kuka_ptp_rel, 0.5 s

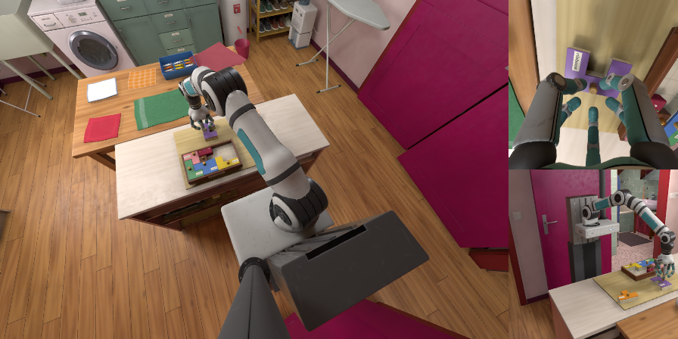R joints -14 61 65 0 54 -121, 717 171 89, 0 0 -100, -71 70 0, 43, tips 0 -30 146, 28 -10 147, 18 24 146, -17 24 146, -28 -9 146. Torso joints 745. Base. Camera 0 164 869, 39 -17 -90, -40 -92 0

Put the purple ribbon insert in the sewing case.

PTP_REL {A1 -0.03, A2 1.49, A3 -0.58, A4 0.01, A5 -0.89, A6 0.03}
GRIP(26.5)
SET_thumb({thumb_x 0.0, thumb_y 10.1, thumb_z -0.2})
SET_index({index_x -10.4, index_y 3.3, index_z 0.0})
SET_middle({middle_x -5.6, middle_y -7.7, middle_z 0.1})
SET_ring({ring_x 6.1, ring_y -8.7, ring_z 0.1})
SET_little({little_x 8.6, little_y 2.9, little_z 0.0})
